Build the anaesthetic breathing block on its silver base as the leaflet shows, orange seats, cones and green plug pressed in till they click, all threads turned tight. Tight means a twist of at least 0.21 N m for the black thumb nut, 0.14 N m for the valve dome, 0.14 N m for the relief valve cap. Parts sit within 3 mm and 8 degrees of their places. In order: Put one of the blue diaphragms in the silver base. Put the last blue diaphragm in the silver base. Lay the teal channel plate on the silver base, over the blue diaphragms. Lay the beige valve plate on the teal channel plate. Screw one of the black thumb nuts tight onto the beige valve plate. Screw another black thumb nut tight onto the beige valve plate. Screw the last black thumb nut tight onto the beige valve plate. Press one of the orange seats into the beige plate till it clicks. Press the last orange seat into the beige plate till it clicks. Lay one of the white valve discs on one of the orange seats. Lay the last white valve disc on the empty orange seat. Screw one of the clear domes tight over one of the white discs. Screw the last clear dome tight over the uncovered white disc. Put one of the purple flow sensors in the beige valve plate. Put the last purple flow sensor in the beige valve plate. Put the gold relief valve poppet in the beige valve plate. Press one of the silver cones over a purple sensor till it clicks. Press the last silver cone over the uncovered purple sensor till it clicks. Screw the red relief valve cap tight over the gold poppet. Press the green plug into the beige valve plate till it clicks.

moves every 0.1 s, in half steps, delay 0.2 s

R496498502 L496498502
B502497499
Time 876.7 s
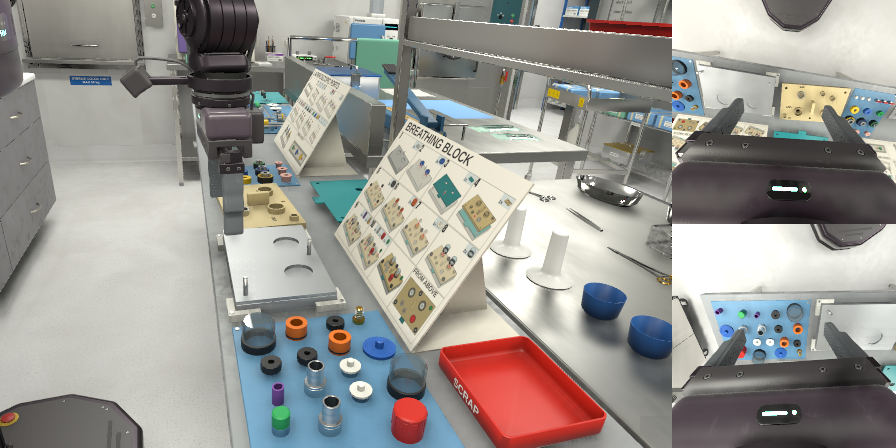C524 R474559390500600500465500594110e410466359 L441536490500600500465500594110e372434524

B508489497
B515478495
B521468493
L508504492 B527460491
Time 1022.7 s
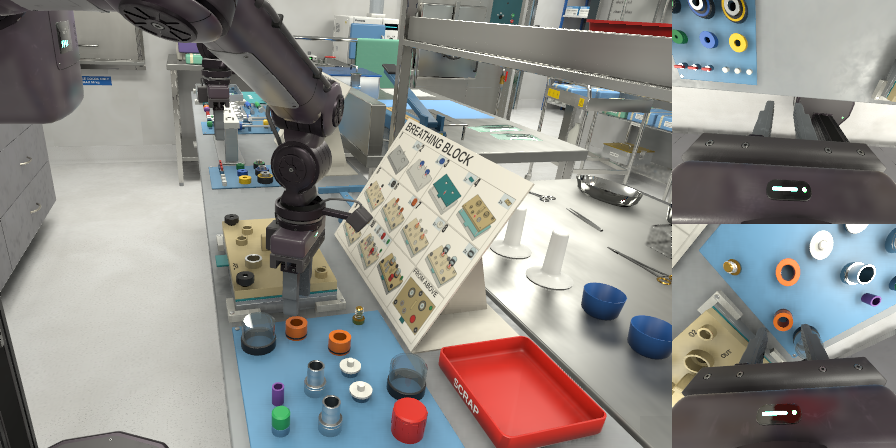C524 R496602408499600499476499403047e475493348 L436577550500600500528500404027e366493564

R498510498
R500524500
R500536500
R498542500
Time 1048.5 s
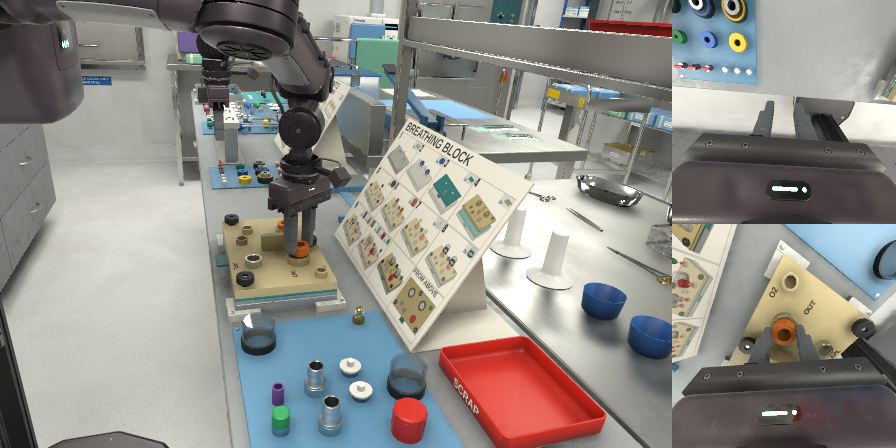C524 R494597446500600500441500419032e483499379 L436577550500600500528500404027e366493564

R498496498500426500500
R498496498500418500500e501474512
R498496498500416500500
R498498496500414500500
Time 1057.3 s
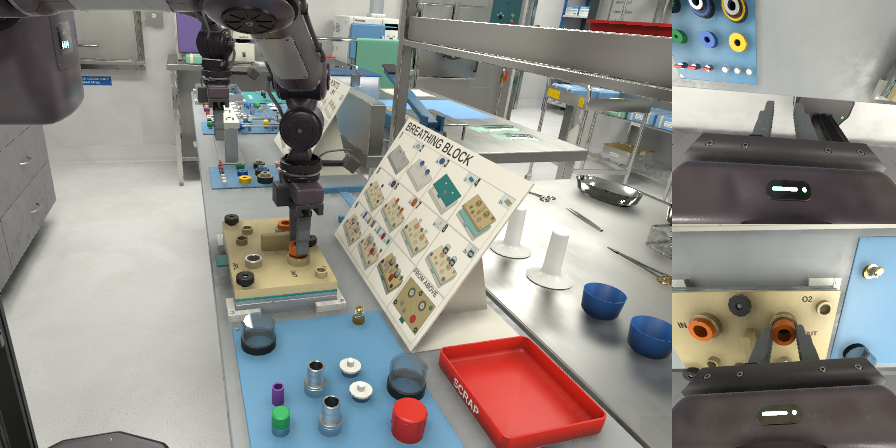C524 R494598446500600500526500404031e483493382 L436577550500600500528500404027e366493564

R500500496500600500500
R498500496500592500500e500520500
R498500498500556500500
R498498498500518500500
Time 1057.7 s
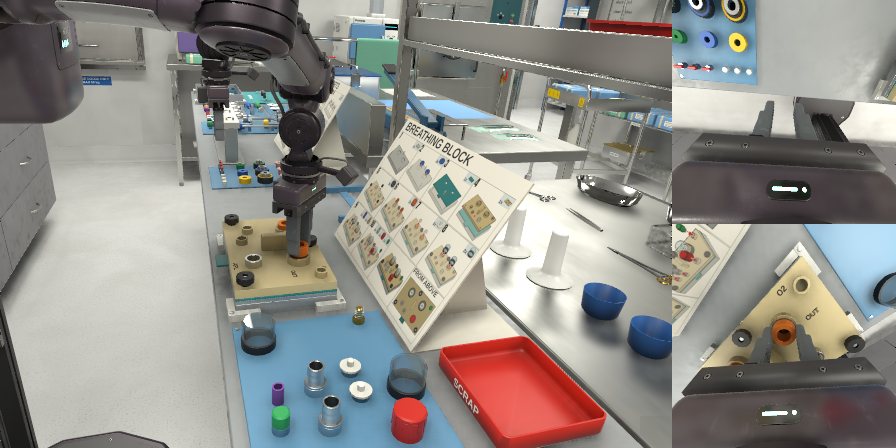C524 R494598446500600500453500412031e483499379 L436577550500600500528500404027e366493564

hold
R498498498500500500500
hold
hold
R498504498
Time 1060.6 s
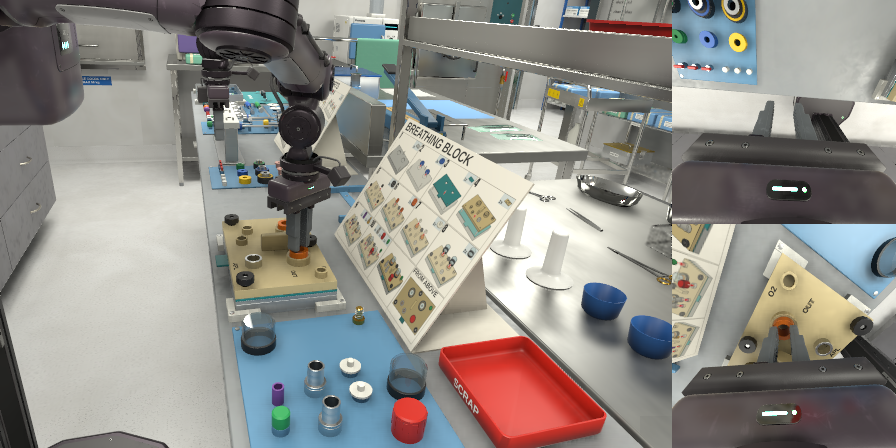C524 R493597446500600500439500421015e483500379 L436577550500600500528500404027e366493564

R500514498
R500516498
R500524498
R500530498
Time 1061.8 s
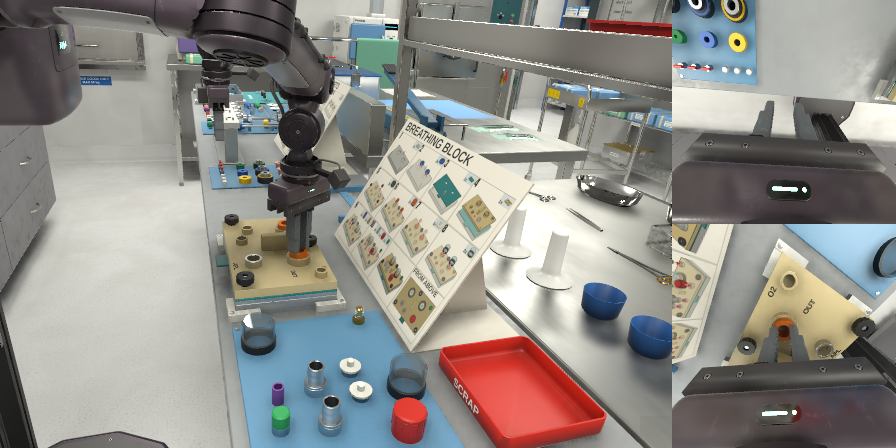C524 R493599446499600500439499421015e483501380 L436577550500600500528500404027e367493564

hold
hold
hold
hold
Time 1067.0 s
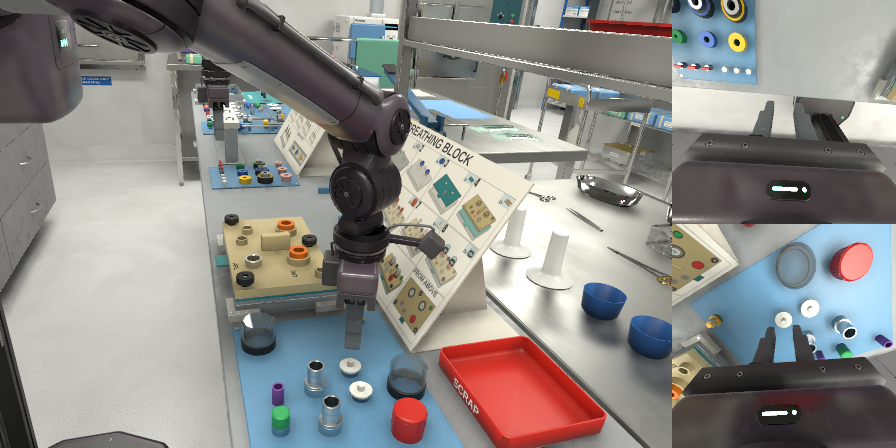C524 R516602388500600501492501400024e471494341 L436577549500600500528500404027e366493564

hold
hold
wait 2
R498500500
hold
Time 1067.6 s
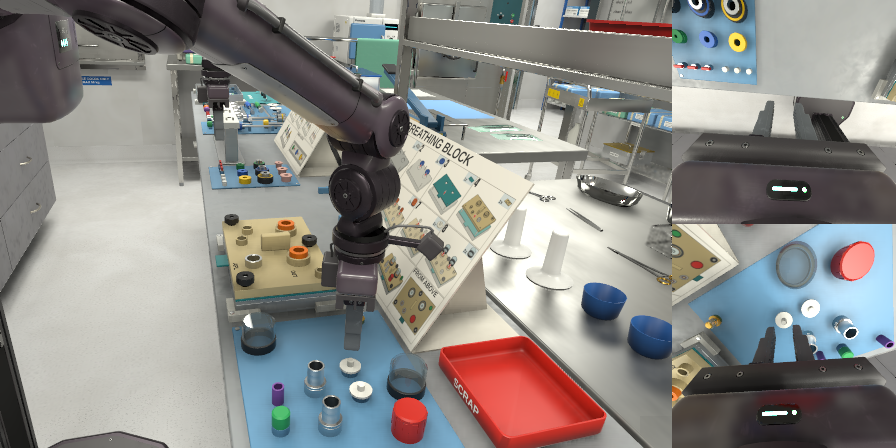C524 R516602388500600500492500400024e471495341 L436577550500600500528500404027e366493564

R498498500
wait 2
R498510498
R498520498
R498534498
R498542498
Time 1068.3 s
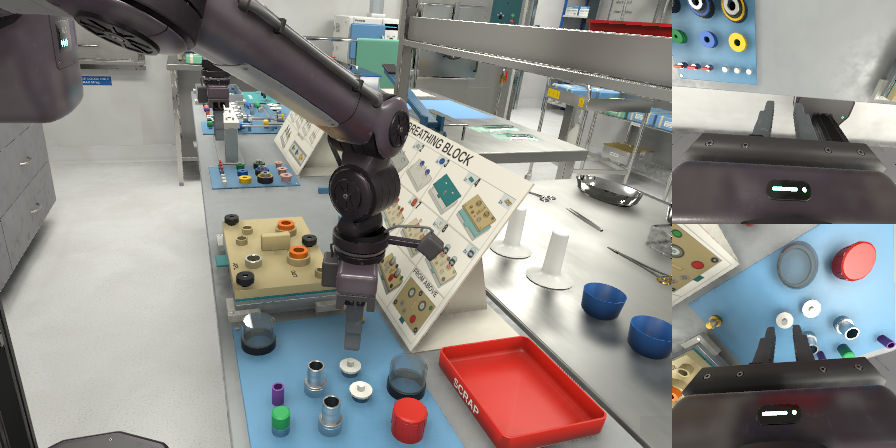C524 R516603388500600500492500400024e472495342 L436577550500600500528500404027e366493564

R498534498
R498520500
R498508500
hold
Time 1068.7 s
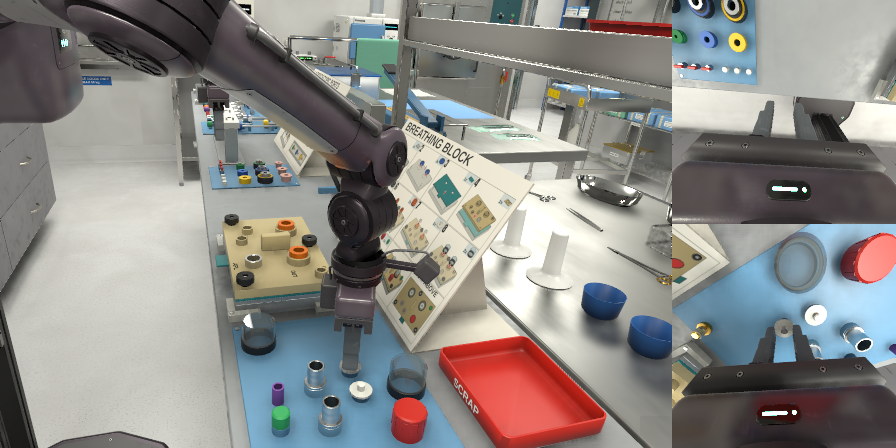C524 R516611388500600500492500400024e473499344 L436577550500600500528500404027e366493564

hold
R498498498500500500476
hold
hold
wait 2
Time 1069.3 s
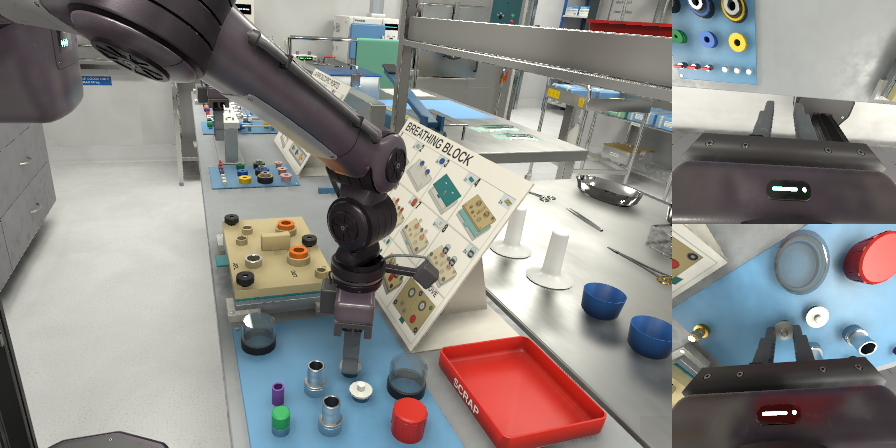C524 R516612388500600500492500400024e473500344 L436577550500600500528500404027e366493564

hold
hold
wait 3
R498482498
R498460502e502478498
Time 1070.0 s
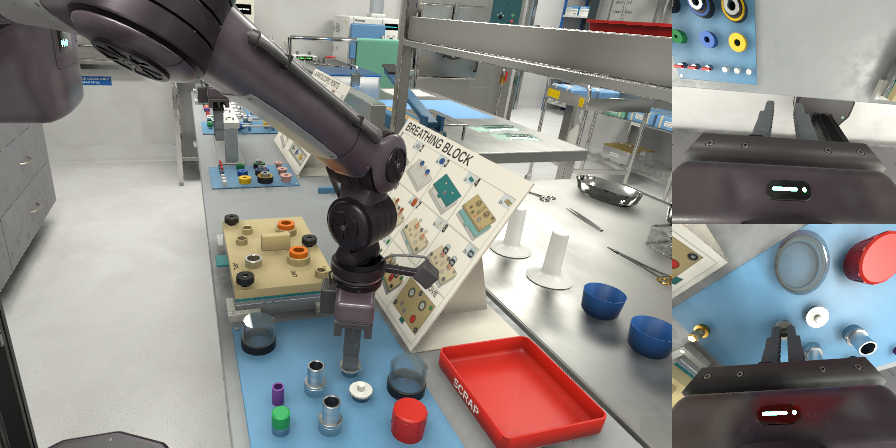C524 R516612388500600500492500400008e473500344 L436577550500600500528500404027e366493564

R493434516500496500500e500464498
R484420535500492500500
R473440569500488500500
R462468600498482502500
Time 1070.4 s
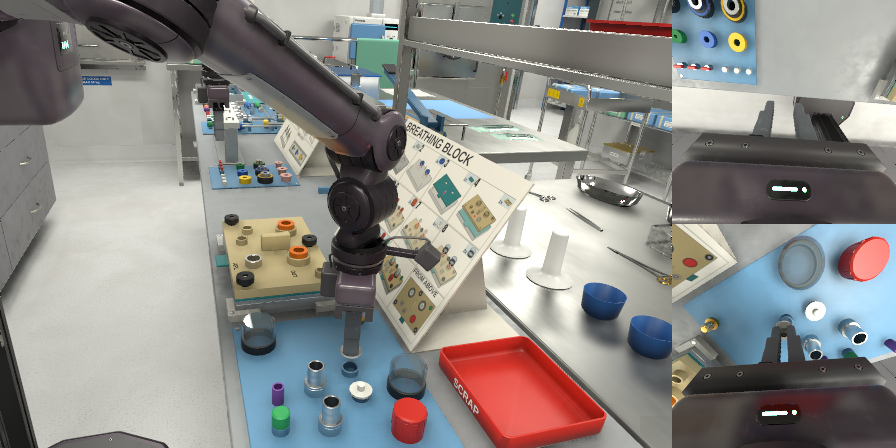C524 R516604390500600500494500400008e472495343 L436577550500600500528500404027e366493564

R459482612498478502500
R459486614500478500500
R459486612502478500500e527494579
R457484610502478500500e524492589
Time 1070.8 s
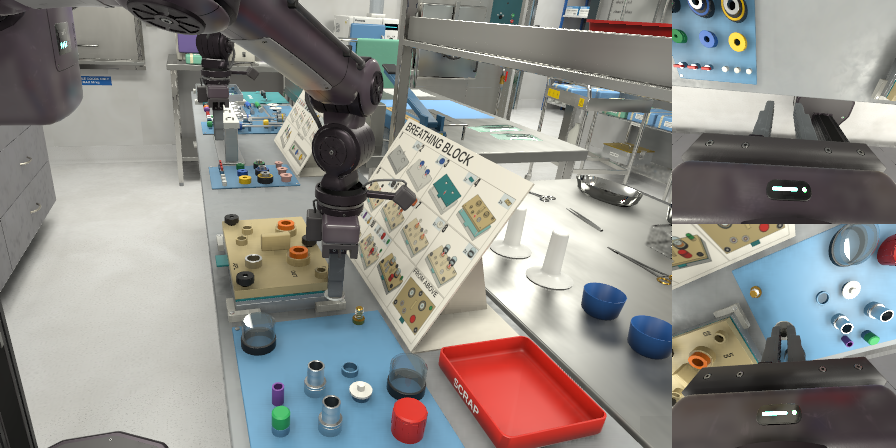C524 R509595409500600500506500400008e477492352 L436577550500600500528500404027e366493564

R457484610500478500500
R457484612500480500500
R459486610502480500500
R461484610502478500500
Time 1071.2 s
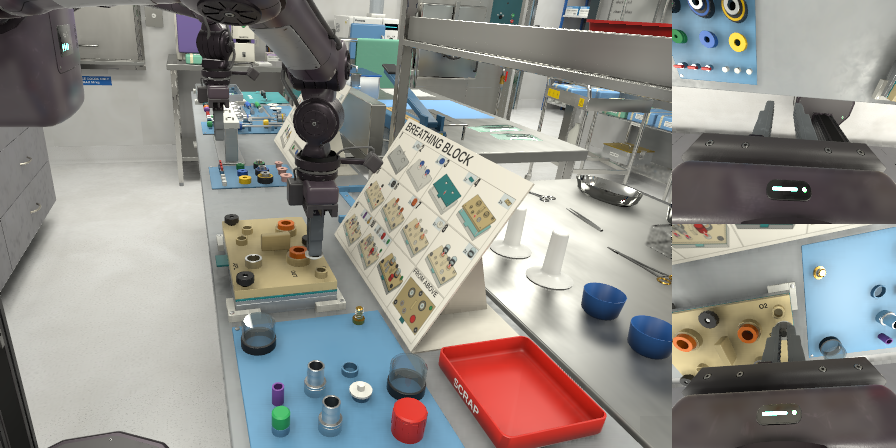C524 R500592435500600500523500403008e482490370 L436577550500600500528500404027e366494564

R459484610500478500500
R459488606500480500500
R464502588502482500500e480502589
R473516563502486500500 Le508490500
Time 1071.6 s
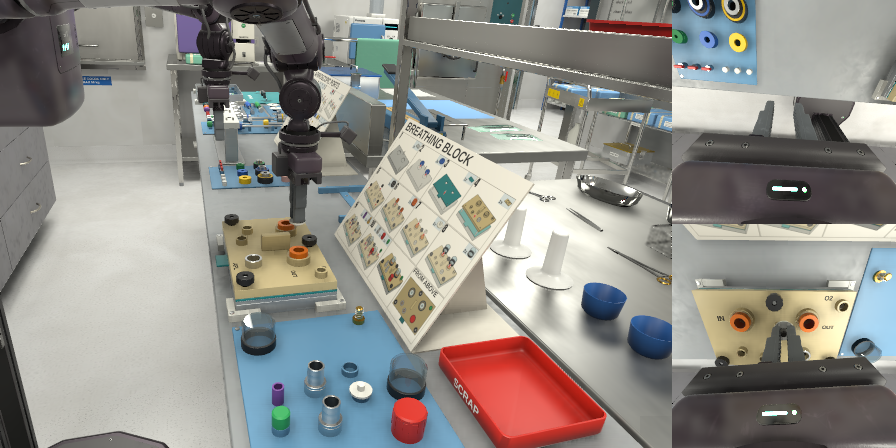C524 R491588460500600500539500408008e482491392 L436577550500600500528500404027e366494564

R487524533
R496524506
R500514496
hold
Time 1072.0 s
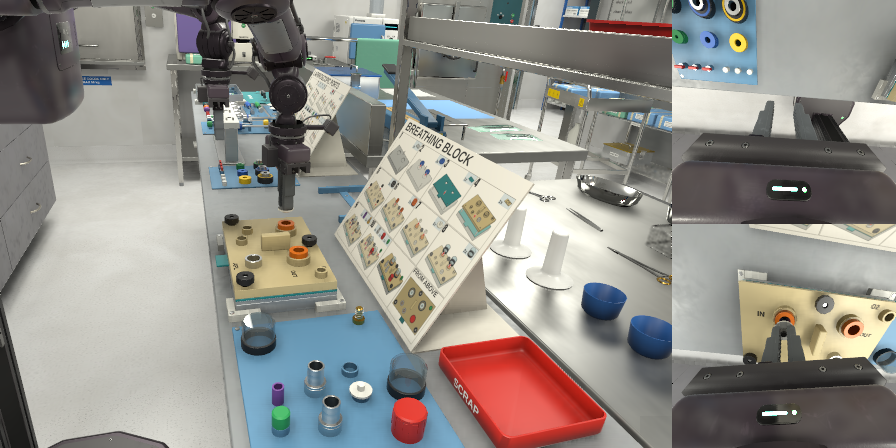C524 R485591476500600500548500412008e478492408 L436577550501600500528500404027e366493564

hold
hold
R498508498
R498516496500500498500
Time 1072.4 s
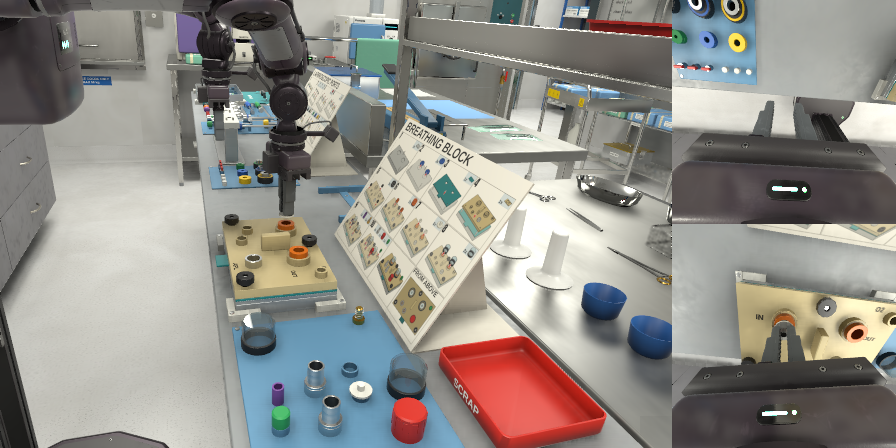C524 R485593475500600500548501412008e478493408 L436577550500600500528500404027e366493564

R500512496
R500506496500506500500
R498504496500542500500
R498504498500582500500
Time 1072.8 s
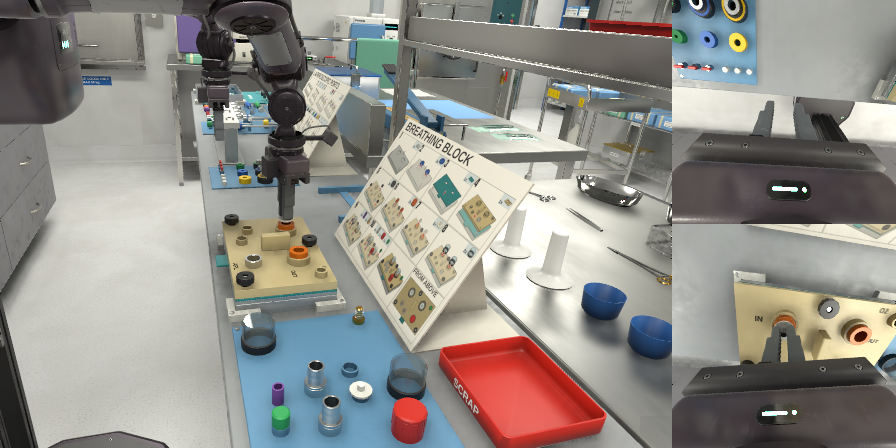C524 R485596476500600500548500412008e478495408 L436577550500600500528500404027e366493564

R498504496500598500500
R498502496500594500500e498512500
R498500498500558500500
hold
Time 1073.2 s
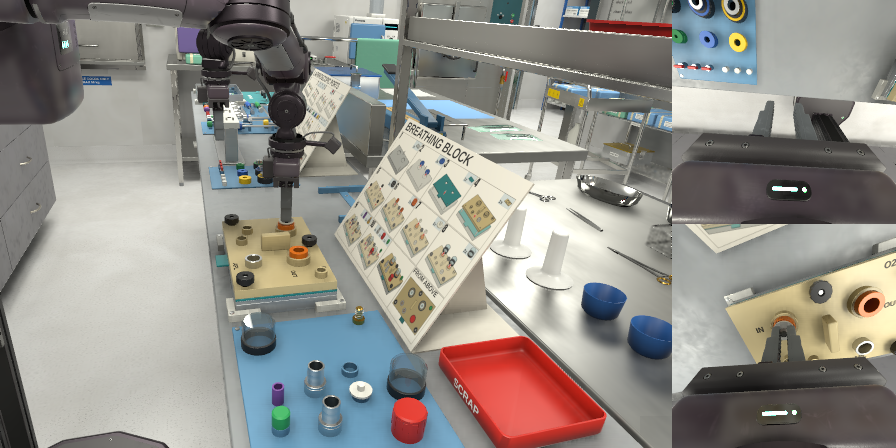C524 R485597475500600500498500400008e479500407 L436577550500600500528500404027e366493564

R498498498500502500500
hold
hold
hold
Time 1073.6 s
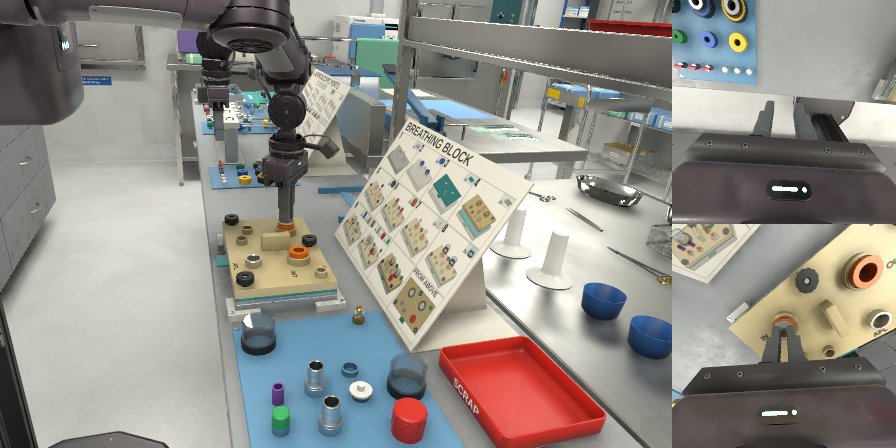C524 R485597476500600500472500404008e478500407 L436577550500600500528500404027e366493564

R498500496
hold
R498498496
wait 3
R498500496
R498502498500500500510
hold
hold
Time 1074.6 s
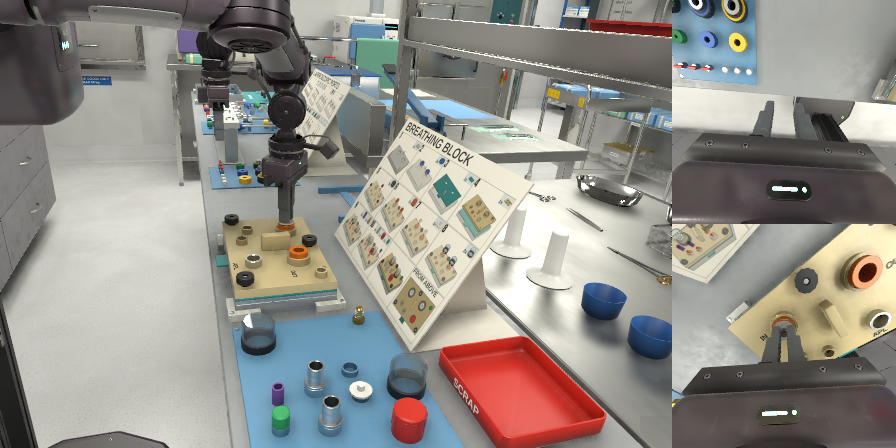C524 R485597475500600500472500404008e479500407 L436577550500600500528500404027e366493564

hold
hold
hold
R500484494
R501470488e504472496
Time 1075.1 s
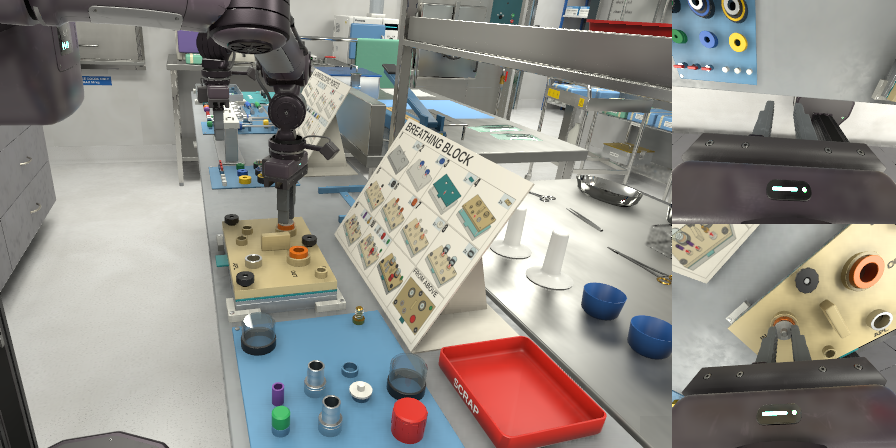C524 R485598475500600500472500404018e478500407 L436577550500600500528500404027e366493564

R512466459500496500500e511456471
R523472429500492500500e517460441
R530488407502490500500
R533502394500490500500
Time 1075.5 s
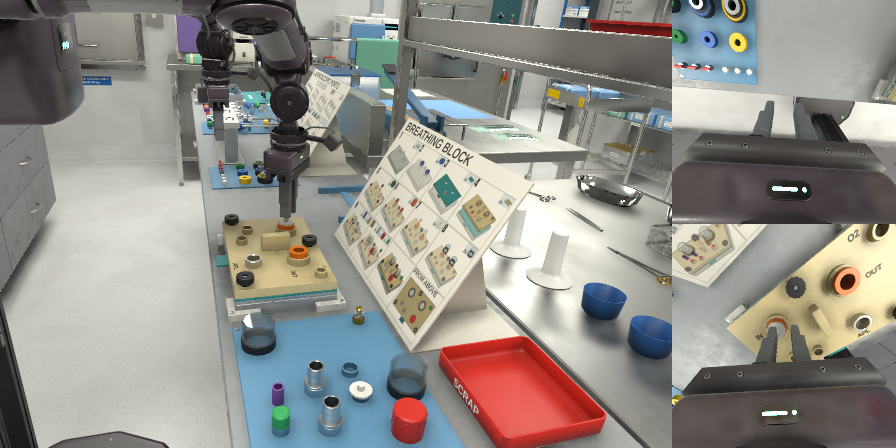C524 R487592470500600500475500403018e480494404 L436577550500600500528500404027e366493564

R535506392500488500500
R535506394500488500506
R533508394500488500500
R533508394500488500500
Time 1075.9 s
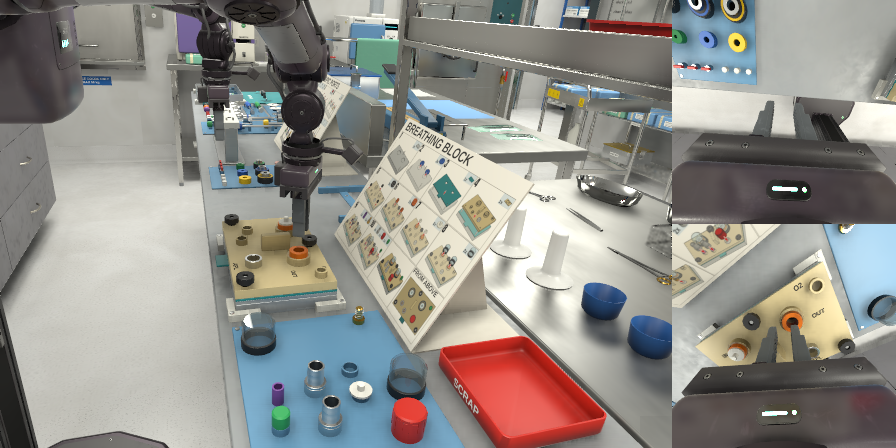C524 R495592447500600500483500401018e483491383 L436577550500600500528500404027e366493564

R533508392500488500500e485488425
R535508392500488500500
R535506392498488500500
R535506392498488500500
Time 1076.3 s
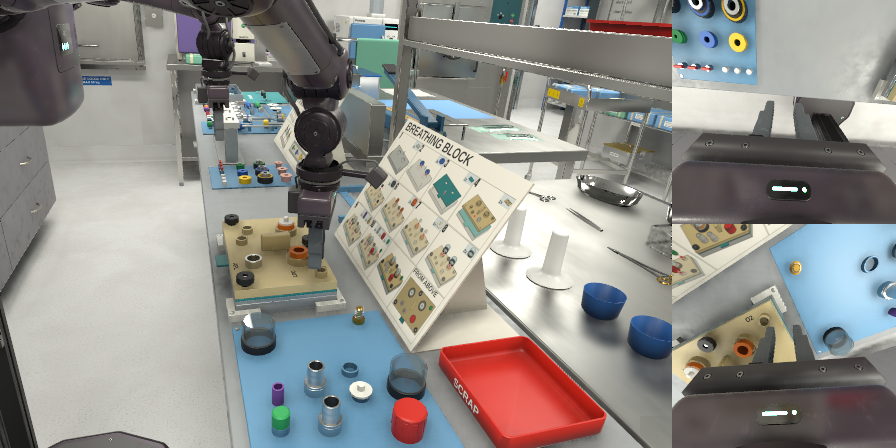C524 R503594424500600500492500400024e481489364 L436577550500600500528500404027e366494564

R535508392500488500500
R535508394500488500500
R535506394500488500500e474514447
R533508396500490500500e474520451
